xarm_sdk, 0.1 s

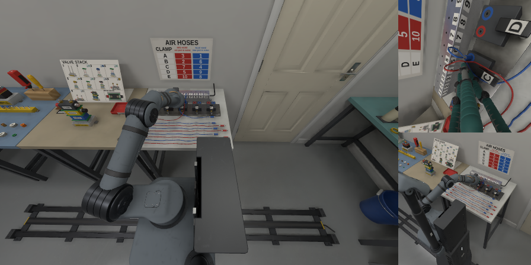R 88 -678 921, 1 -74 -67, -86 33 -38, 20. Base. Head -89 52. Camera -59 92 1543, 1 -61 -79, -100 -1 0
arm.set_servo_cartesian([87.7, -678.1, 921.1, -150.5, -39.8, -130.9])
arm.set_gripper_position(134)
base.move(0.0, 0.0, 0.0)
head.move(-89.4, 52.0)

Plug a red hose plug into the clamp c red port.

arm.set_servo_cartesian([90.5, -656.1, 945.1, -150.4, -37.0, -133.0])
arm.set_gripper_position(129)
base.move(-0.1, -0.1, 0.0)
head.move(-89.3, 52.0)
